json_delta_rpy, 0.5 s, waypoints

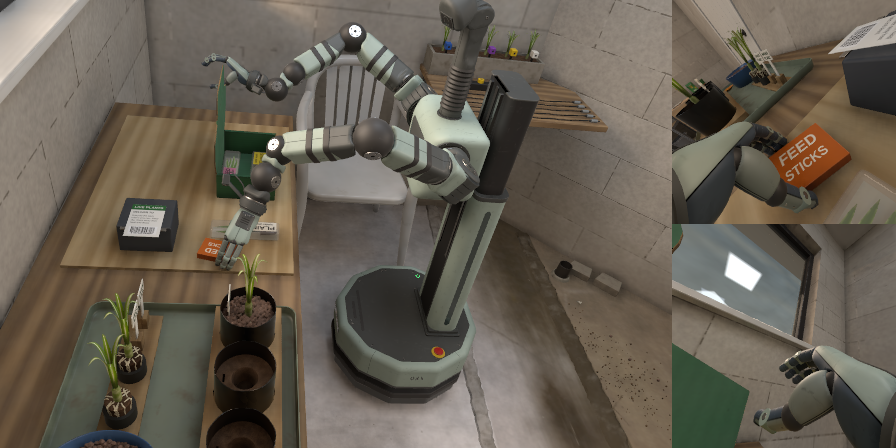R 727 -218 206, 93 14 -34, 36 -52 77, 56, tips 13 5 104, 17 74 106, 3 73 105, -10 74 102. L 632 356 23, 29 -6 -95, -22 -97 -1, 69, tips 13 1 104, 18 -80 105, 4 -83 105, -10 -83 101. Base. Camera 555 1327 903, -14 -77 -62, -99 7 13

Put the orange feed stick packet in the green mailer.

{"right": {"position": {"x": 0.2, "y": 0.4, "z": 0.0}, "grip": 0.69, "thumb": {"thumb_x": 0.0, "thumb_y": 0.2, "thumb_z": 0.0}, "index": {"index_x": 0.0, "index_y": 0.2, "index_z": 0.0}, "middle": {"middle_x": 0.1, "middle_y": 0.0, "middle_z": 0.7}, "ring": {"ring_x": 0.0, "ring_y": 0.2, "ring_z": 0.0}}, "left": {"position": {"x": -0.1, "y": -1.0, "z": -2.7}, "rotation": {"roll": -0.6, "pitch": 0.1, "yaw": -0.1}, "grip": 0.53, "thumb": {"thumb_x": 0.0, "thumb_y": -9.8, "thumb_z": 0.0}, "index": {"index_x": 0.0, "index_y": 9.3, "index_z": 0.0}, "middle": {"middle_x": 0.1, "middle_y": 10.0, "middle_z": -0.1}, "ring": {"ring_x": -1.0, "ring_y": 6.9, "ring_z": 1.0}}}
